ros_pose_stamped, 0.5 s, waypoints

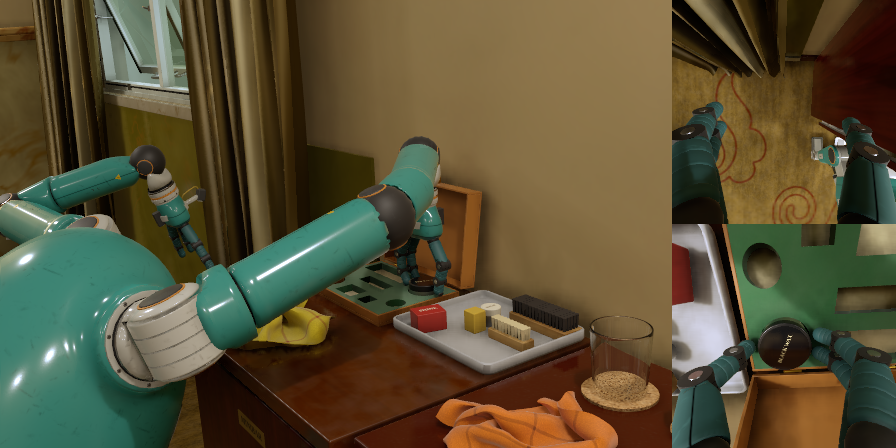R 638 -32 40, 0 1 -100, -2 100 1, 64, tips 0 -41 146, 12 40 146, -12 40 146. L 358 421 42, 33 0 -94, 1 -100 0, 126, tips 0 75 145, 12 -74 147, -12 -74 147. Base. Camera -139 -1131 520, 46 85 -26, 87 -50 -7
right_pose: {position: {x: 0.6380, y: -0.0323, z: 0.0396}, orientation: {x: 0.012, y: -1.000, z: -0.003, w: 0.000}}
right_gripper: {position: 0.0639}
right_thumb: {thumb_x: 0.0000, thumb_y: -0.0413, thumb_z: 0.1455}
right_index: {index_x: 0.0115, index_y: 0.0396, index_z: 0.1465}
right_middle: {middle_x: -0.0115, middle_y: 0.0398, middle_z: 0.1465}
left_pose: {position: {x: 0.3584, y: 0.4214, z: 0.0416}, orientation: {x: -0.985, y: -0.005, z: -0.170, w: 0.001}}
left_gripper: {position: 0.1261}
left_thumb: {thumb_x: 0.0000, thumb_y: 0.0751, thumb_z: 0.1454}
left_index: {index_x: 0.0115, index_y: -0.0741, index_z: 0.1465}
left_middle: {middle_x: -0.0115, middle_y: -0.0741, middle_z: 0.1465}
base: {forward: 0.0000, left: 0.0000, turn_left: 0.000}

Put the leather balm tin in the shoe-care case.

right_pose: {position: {x: 0.6385, y: -0.0334, z: 0.0564}, orientation: {x: 0.012, y: -1.000, z: -0.003, w: 0.000}}
right_gripper: {position: 0.0494}
right_thumb: {thumb_x: 0.0000, thumb_y: -0.0331, thumb_z: 0.1455}
right_index: {index_x: 0.0115, index_y: 0.0316, index_z: 0.1465}
right_middle: {middle_x: -0.0115, middle_y: 0.0318, middle_z: 0.1465}
base: {forward: 0.0000, left: 0.0000, turn_left: -0.001}
